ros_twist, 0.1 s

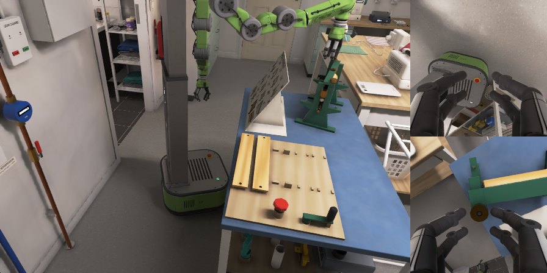R 680 -217 1112, 1 0 -100, -77 -64 -1, 39, tips 19 -27 146, 18 27 146, -18 27 146, -18 -27 146. L 135 388 603, -6 -20 -98, 98 19 -10, 40, tips 18 28 147, 18 -27 147, -18 -27 147, -18 27 147. Base. Camera -295 -1485 1574, 20 80 -56, 97 -22 3

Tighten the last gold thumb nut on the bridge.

right_twist: {linear: {x: -0.019, y: -0.038, z: 0.002}, angular: {x: 0.00, y: -0.01, z: 2.18}}
right_gripper: {position: 0.039}
right_thumb: {thumb_x: 0.000, thumb_y: 0.000, thumb_z: 0.000}
right_index: {index_x: 0.000, index_y: 0.000, index_z: 0.000}
right_middle: {middle_x: 0.000, middle_y: 0.000, middle_z: 0.000}
right_ring: {ring_x: 0.000, ring_y: 0.000, ring_z: 0.000}
left_twist: {linear: {x: 0.000, y: 0.000, z: 0.000}, angular: {x: 0.00, y: 0.00, z: 0.00}}
left_gripper: {position: 0.040}
left_thumb: {thumb_x: 0.000, thumb_y: 0.000, thumb_z: 0.000}
left_index: {index_x: 0.000, index_y: 0.000, index_z: 0.000}
left_middle: {middle_x: 0.000, middle_y: 0.000, middle_z: 0.000}
left_ring: {ring_x: 0.000, ring_y: 0.000, ring_z: 0.000}
cmd_vel: {linear: {x: 0.000, y: 0.000}, angular: {z: 0.00}}
